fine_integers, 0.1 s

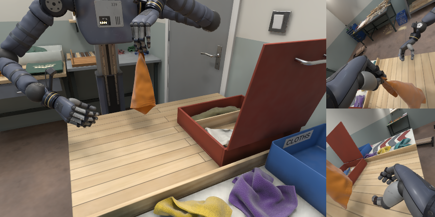R 440 -158 936, -1 90 -43, 100 1 0, 47, tips 15 16 124, 21 78 126, 4 78 125, -13 78 121, -28 80 109. L 441 37 1163, 5 -8 -100, -55 83 -9, 0, tips 12 -45 123, 22 -52 126, 4 -50 127, -12 -47 122, -28 -49 109. Base. Camera 1165 -195 1304, -81 37 -46, 41 91 1
44045,-15799,93623,-15223,-15290,-9585,4743,1501,1553,12407,2119,7790,12560,353,7802,12525,-1282,7845,12128,-2792,8032,10927,44106,3676,116300,-8975,29795,-1380,0,1166,-4517,12285,2210,-5201,12620,367,-5008,12735,-1211,-4746,12201,-2788,-4928,10935,0,0,0

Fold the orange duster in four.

44045,-15819,93619,-15220,-15290,-9591,4760,1508,1534,12407,2116,7796,12557,356,7808,12521,-1279,7851,12124,-2790,8050,10925,43807,3541,116388,-6757,30443,-1408,0,1950,-7675,10531,1802,-2803,11420,511,-3649,11968,-1211,-4829,12201,-2781,-5000,10934,19,0,-4
